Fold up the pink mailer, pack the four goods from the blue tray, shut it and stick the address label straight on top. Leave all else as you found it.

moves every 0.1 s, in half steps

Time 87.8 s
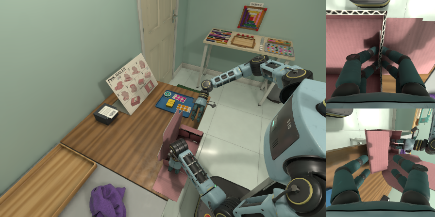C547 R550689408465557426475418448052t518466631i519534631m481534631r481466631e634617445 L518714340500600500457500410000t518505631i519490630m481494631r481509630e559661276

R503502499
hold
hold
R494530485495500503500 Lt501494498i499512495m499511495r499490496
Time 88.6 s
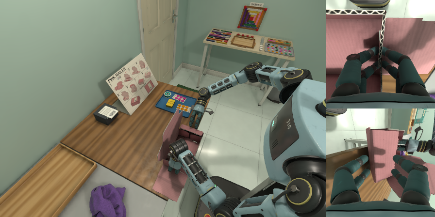C547 R547700402464551422478414454052t518466631i519534631m481534631r481466631e630626441 L518714340500600500457500410000t518504630i519492630m481496630r481508630e559661276

R478512451500502500500 Lm500536471
R478488451505502497500
R478478451510500495500
R480478453518500491500
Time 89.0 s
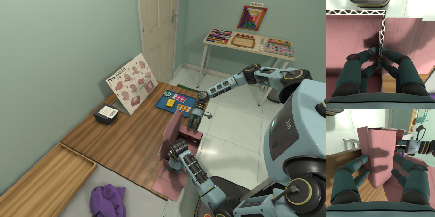C547 R544699395464554424477416452052t518466631i519534631m481534631r481466631e628628440 L518714340500600500457500410000t518504630i519492630m481496630r481508630e559661276

R481484456525500487500
R485492463535500484500
R488498473540500482500
R492500480542500480500e449450506
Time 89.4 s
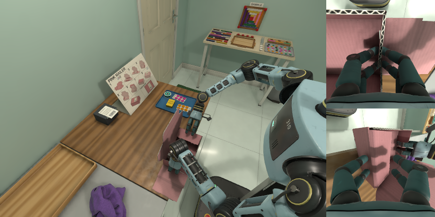C547 R541698389470570435470429437052t518466631i519534631m481534631r481466631e623623442 L518714340500600500457500410000t518504630i519492630m481496630r481508630e559661276

R492502485542500480500t500500501e442450502
R494504485542500480500
R494506485543500478500
R496508488545500479500
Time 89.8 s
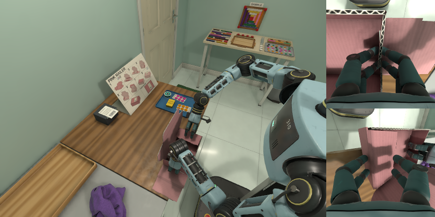C547 R540699388478586454463449422052t518465632i519534631m481534631r481466631e614615442 L518714340500600500457500410000t518504630i519492630m481496630r481508630e559661276

R496508488545500479500t500501500
R495510490545500479500
R495510490545500479500e418476460
R495512490545500479500t500501499
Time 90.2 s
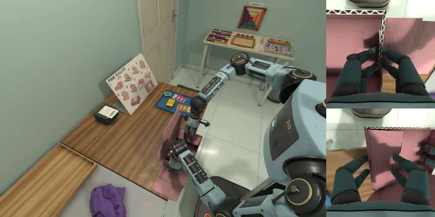C547 R540701387489597477458474413052t518466632i519534631m481534631r481466631e603611437 L518714340500600500457500410000t518504630i519492630m481496630r481508630e559661276

R496516492545500479500
R499526497538500481500
R501532503530500485500
R503528503 L503506499
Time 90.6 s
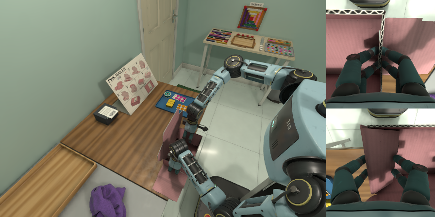C547 R540706387499600497457497410051t518466631i519534631m481534631r481466631e592610430 L518714340500600500457500410000t518504630i519492630m481496630r481508630e559661276

R504516501509500497500
Rt500499500
hold
Ri500500501
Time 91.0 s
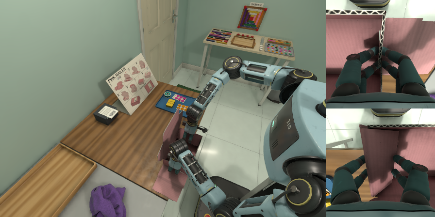C547 R540707387499600499457499410052t518466631i519534631m481534631r481466631e590610428 L518714340500600500457500410000t518504630i519492630m481496630r481508630e559661276

hold
hold
Rm500500501
R501500498
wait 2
R502504501t500505501r500505500
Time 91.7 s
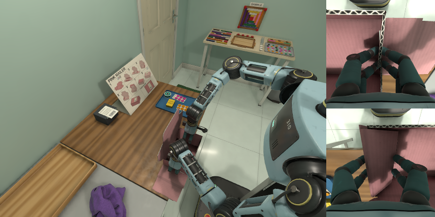C547 R540707387499600499457499410052t518466631i519534632m481534632r481466631e590610428 L518714340500600500457500410000t518504630i519492630m481496630r481508630e559661276

R503506503
R504510506498500499500t500505500r500505500
R506510508t500506500r500505500
R506510508497500501500t500506500r500505500
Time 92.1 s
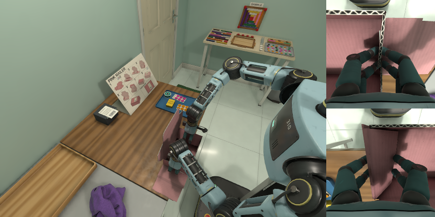C547 R540708388500600498457498410045t518473631i519534632m481535632r481472631e591611428 L518714340500600500457500410000t518504630i519492630m481496630r481508630e559661276

R506510508t500505500r500505500
R506510508497500501500t500506500r500505500
R506510508t500506500r500506500
R506510508497500501500t500506500r500506500
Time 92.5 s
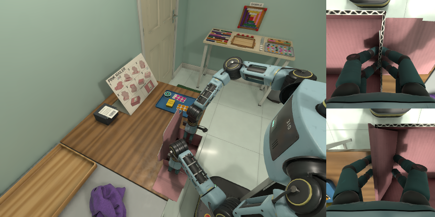C547 R541710389499600497457497410038t518480631i519535632m481535632r481478631e592612429 L518714340500600500457500410000t518504630i519492630m481496630r481508630e559661276

R506510508497500501500t500506500r500505500
R504506506492500504500t500506500r500506500
R504504506485500508500t500506500r500505500
R504500506480500510500t500506500r500506500
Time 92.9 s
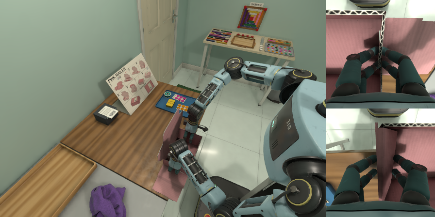C547 R542711390496600492457491410032t518487632i519535632m481535632r481484631e594613431 L518714340500600500457500410000t518504630i519492630m481496630r481508630e559661276

R504500506475500513500t500500499m500499499r500506499 Lt501477485
R503500505474500515500r500506500
R503500503472500514500m500500499r500505500
R503500503475500513500t500505498i500492498m500492499r500507497
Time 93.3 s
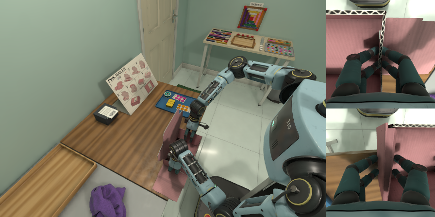C547 R542711391489597477458475413032t518487631i519535632m481535631r481489632e601614436 L518714340500600500457500410000t519504630i519492630m481496630r481508630e559661276

R503500503475500511500t500516493i500474493m500474494r500522488
R501500503482500509500t500525487i500459484m500459485r500534476
R500500500487500506500t500523486i500462482m500462482r500535473
Rt500515491i500473487m500473487r500527479
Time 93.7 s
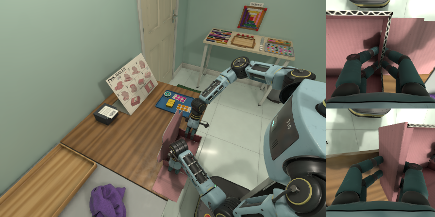C547 R542712392485594468460465416003t518500625i519519628m481519628r481499626e606616438 L518714340500600500457500410000t519504630i519492630m481496630r481508630e559661276

hold
Rm500473486r500526480
hold
hold
R500498494515500492500e473482491
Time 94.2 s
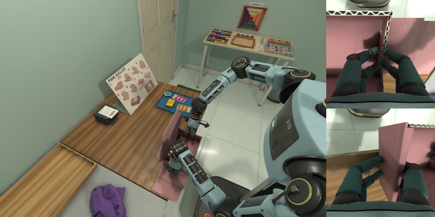C547 R542712392485593468460464416003t518500625i519519628m481519629r481499626e607617438 L518714340500600500457500410000t519504630i519492630m481496630r481508630e559661276

R499496491530500485500
R497496491542500480500
R497496491547500480500
R496498492547500480500
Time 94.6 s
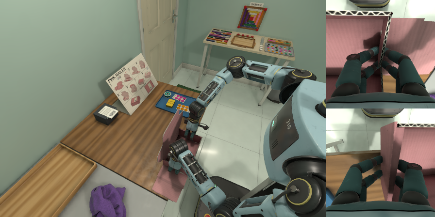C547 R542712391495599488457487411003t518499626i519518628m481518628r481498627e598613434 L518714340500600500457500410000t519504630i519492630m481496630r481508630e559661276

R496498492545500479500
R496500494540500482500
R496498494532500485500
hold
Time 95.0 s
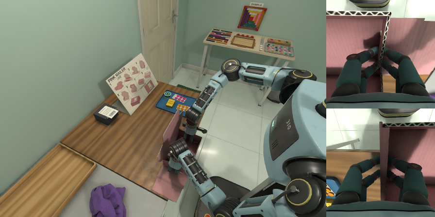C547 R542712391505599509457510410003t518497627i519516627m481516627r481497628e588613426 L518714340500600500457500410000t519504630i519492630m481496630r481508630e559661276

Rt500517489i500476489m500476489r500528478
hold
hold
Rt500513491i500482492m500482492r500523484
Rt500505498i500494498m500494498r500508496
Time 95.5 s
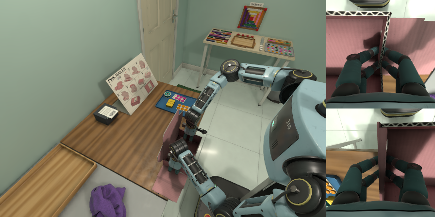C547 R542712391506599511457512410003t518497628i519516627m481516627r481497628e587613424 L518714340500600500457500410000t519504630i519492630m481496630r481508630e559661276

Rt500499500i500501500m500501500r500499500
Rt500497500i500503500m500503500r500497500
Rt500496499i500505500m500505500r500496499
R501500498502500501500t500482502i500515503m500514503r500481501
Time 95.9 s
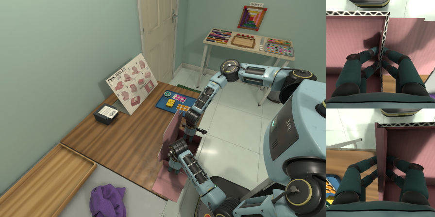C547 R542712391506599511457513411012t518492628i519521627m481521627r481492629e587613424 L518715340500600500457500410000t519504630i519492630m481496630r481508630e559661276

Rt500480502m500514503r500480501
Rt500486502i500507503m500507503r500485502
R502498501t500495501i500499501m500499501r500494501
R502498501i500494501m500494501
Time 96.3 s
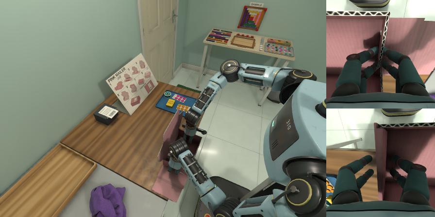C547 R542712391506599512457513411038t518475631i519529631m481529630r481475631e586613424 L518715340500600500457500410000t519504630i519492630m481496630r481508630e559661276

hold
Ri500497500
Ri500499500m500499500
hold
R501492498497500501500
R501456498485500508500e523472531
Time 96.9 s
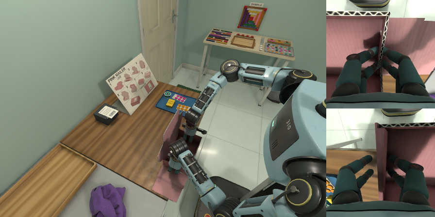C547 R542711391506599512457513411034t518475631i519525631m481525631r481475631e587612424 L518715340500600500457500410000t519504630i519492630m481496630r481508630e559661276

R499418496470500515500e554454560
R500406494455500521500e579458575
R500418494446500524500e592474573
R498442493441500527500
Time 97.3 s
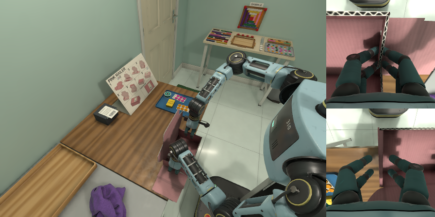C547 R542699390496600491457490410034t518475631i519525631m481525631r481475631e597606435 L518715340500600500457500410000t519504630i519492630m481496630r481508630e559661276

R496460492440500529500
R496470492439500530500
R498476493439500530500 Lt500477485r500463471
R497480495439500530500
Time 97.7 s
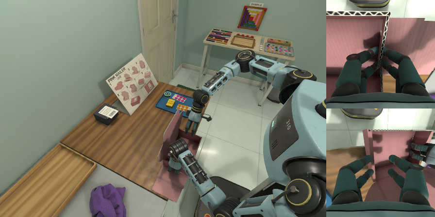C547 R541692387481589459462455419034t518475631i519525631m481525631r481475631e612609442 L518715340500600500457500410000t519504630i519492630m481496630r481508630e559662276

R496486494439500530500r500499500
R496500494439500530500
R497514497442502527500
R498526499457502522500
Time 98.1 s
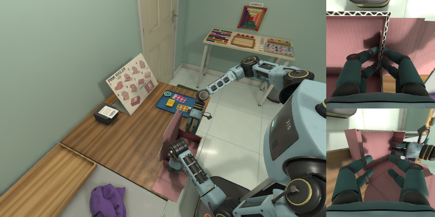C547 R540691386469567432472425440034t518475631i519525631m481525631r481474631e622619443 L518715340500600500457500410000t518504630i519492630m481496630r481508630e559662276

R499530502
R502532501
R502532501
Rt500496501e494510494
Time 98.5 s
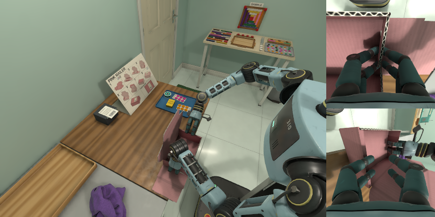C547 R540695386465557426476418448028t519481629i519525631m481525631r481481629e624625441 L518714340500600500457500410000t518504630i519492630m481496630r481508630e559661276

R501522498t500492502r500492502
Rt500488503r500488503
Rt500486504r500486504
Rt500484504r500483504
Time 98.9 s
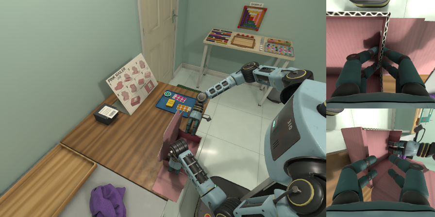C547 R540695387465557426476418448025t519484628i519525631m481525631r481484628e623625441 L518715340500600500457500410000t518504630i519492630m481496630r481508630e559661276

Rt500482504r500481504
Rt500480504r500480504
Rt500479504r500478504
Rt500478504r500477504
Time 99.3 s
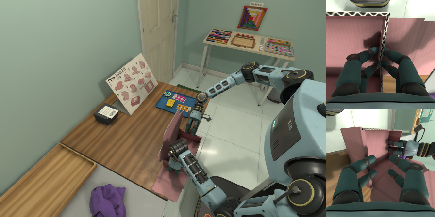C547 R540695387465557426475418448027t519482629i519525631m481525631r481482629e623625441 L518715340500600500457500410000t518504630i519492630m481496630r481508630e559661276

Rt500476503r500476503
Rt500476503r500475503
Rt500475502r500474502
Rt500474502r500473502
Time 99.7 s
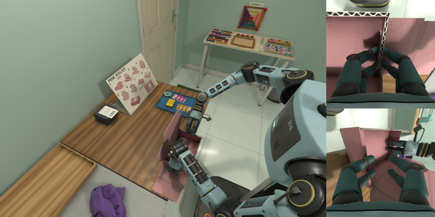C547 R540695386465558426475418448029t519480630i519525631m481525631r481480630e623625441 L518715340500600500457500410000t518504630i519492630m481496630r481508630e559661276

Rt500472502i500502500m500502500r500471502 Lt500480488i500533477m500531476r500467476
Rt500458498i500514500m500514500r500457497 L502504501t500491495i500515492m500515492r500485492
R503522499t500451495i500517500m500517500r500450494 L502502501t500501500i500499500m500499500r500501500
R501510498505500497500t500449493r500448492 Lt500503500i500497500m500497500r500503500
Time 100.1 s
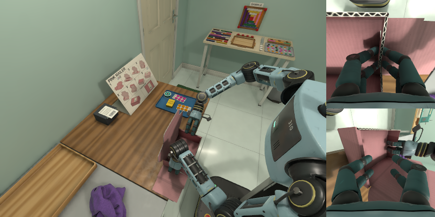C547 R539693386465557426476418448046t519473630i519535631m481535631r481473630e623624441 L518714340500600500457500410000t518505630i519490630m481495630r481509630e559661276

R501494498513502494500t500452493m500508500r500449490 L499502502t500504500i500496500m500496500r500504500
R501484498520500490500r500451488 L499500504t500517500i500485500m500484500r500515500
R500478500525500487500r500455487 L499498504t501531500i500470500m500469500r500531500
R497484495530500485500t500475493r500472492e464446507 L501476504t501533499i500476501m500467499r500527500
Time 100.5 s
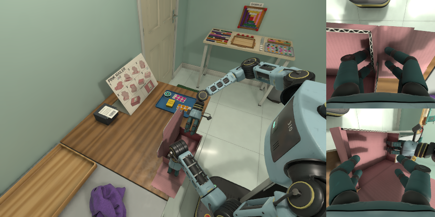C547 R539689384468566432472425440085t519441629i519542631m481543631r481439627e621619443 L518714339500600500457500410030t518522630i519476631m481479631r481523631e559662276

R490490486535500484500t500513502i500489500m500489500r500519504 L500448500t500521499i500485500m500475498r500512500
R487492477540500482500t500540505i500473496m500472496r500551504 L500422494t500503500i500497500m500495499r500501500
R486496472542500480500t500512504i500503500m500502500r500514505 L501412485t500495502i500503500m500505501
R485500474542500480500t500506500r500506500 L502414475504500508500t500494501
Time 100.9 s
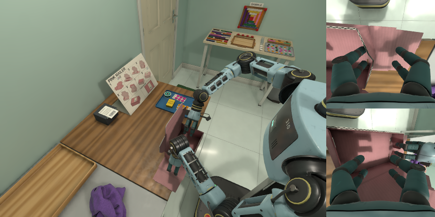C547 R537689382476581447465442427053t519458632i519527630m481527630r481462631e612610442 L518704340500600500457500410059t519538630i519463631m481461630r481535631e558661275

R482504477544500481500r500495500 L503422465506500515500
R482504477544500481500i500507500 L507436447511500525500t500498500
R482504477544500481500e411462450 L510448432515500530500
R485504476542500480500 L509466440512500527500
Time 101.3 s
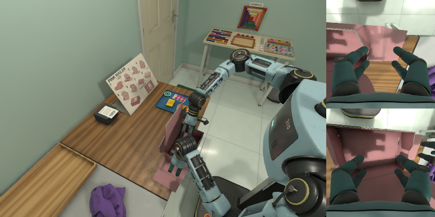C547 R534690379486594468460465415069t519457631i519542631m481542631r481457631e598604436 L518693333488599506457500410053t519534631i519465631m481465631r481535631e560662266

R485504476542500480500 L508482463
R485506476542500480500
R482506477542500482500
R487506483532500487500 L502500501500500500500
